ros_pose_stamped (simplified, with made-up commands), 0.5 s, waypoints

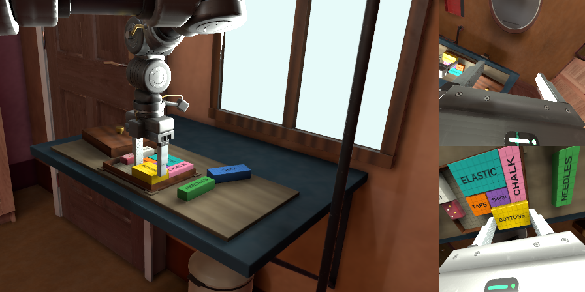R 472 -307 57, 1 0 -100, -26 -97 0, 71. L 315 34 338, 0 0 -100, 0 100 0, 110. Camera -203 -779 407, 86 38 -34, 42 -90 5
right_pose: {position: {x: 0.4719, y: -0.3068, z: 0.0574}, orientation: {x: 0.991, y: -0.130, z: 0.003, w: 0.002}}
right_gripper: {position: 0.0705}
left_pose: {position: {x: 0.3154, y: 0.0339, z: 0.3379}, orientation: {x: 0.000, y: -1.000, z: 0.000, w: 0.000}}
left_gripper: {position: 0.1100}

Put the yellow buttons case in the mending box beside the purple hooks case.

right_pose: {position: {x: 0.4723, y: -0.3065, z: 0.0483}, orientation: {x: 0.991, y: -0.130, z: 0.004, w: 0.001}}
right_gripper: {position: 0.0855}
left_pose: {position: {x: 0.3155, y: 0.0340, z: 0.3378}, orientation: {x: 0.001, y: -1.000, z: 0.000, w: 0.000}}
